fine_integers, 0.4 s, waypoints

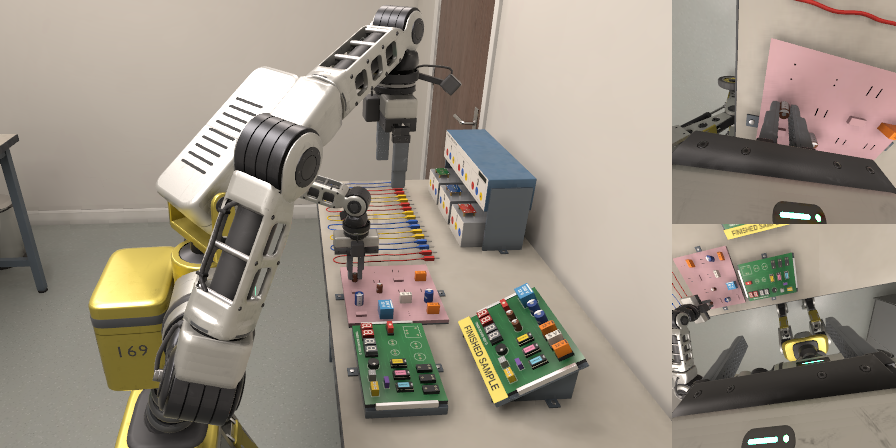R 338 52 476, 0 0 -100, 0 -100 0, 110. L 352 439 25, 0 0 -100, 100 -4 0, 14. Base. Camera 149 -753 793, 11 88 -46, 99 -12 1
33758,5225,47616,-31408,-6,-4,11000,35170,43864,2523,-22678,-21734,-15,1403,0,0,0

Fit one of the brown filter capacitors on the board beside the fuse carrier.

33743,5213,47622,-31407,-5,-6,11000,35322,42602,6972,-22675,-21737,-35,0,0,1,0
